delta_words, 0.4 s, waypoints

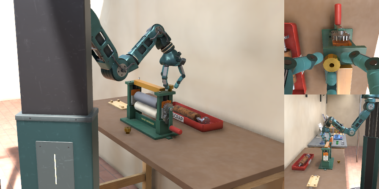R 127 339 1577, -1 100 0, -100 -1 0, 36, tips 0 -26 152, 23 13 152, -22 13 152. Base. Camera 574, 0 24 97, 100 -1 0

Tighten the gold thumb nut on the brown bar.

R right 1 ccw 24 open 1t500500500i501500500m499501500 B500500500
